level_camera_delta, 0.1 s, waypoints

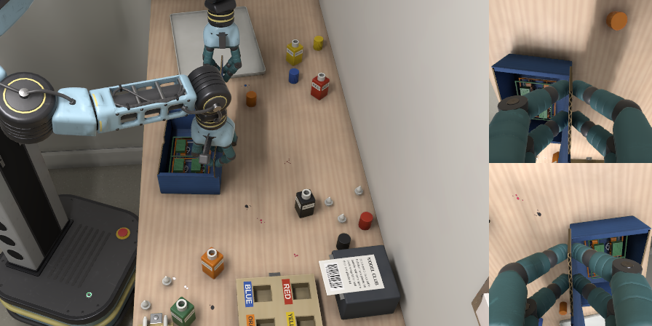R -59 913 791, 2 99 17, -99 -1 15, 0, tips 18 -7 130, 19 6 130, -19 8 131, -19 -6 131. L -52 913 1050, 0 98 -17, 100 2 8, 0, tips 19 7 130, 19 -7 130, -19 -7 130, -19 6 130. Base. Camera 1903, 0 77 64, 100 0 0

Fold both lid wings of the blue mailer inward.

R482500502501523491500t500510495i500482491m500480490r500520489 L484499498499477491501t500489495i500518491m500518491r500483491 B500500500
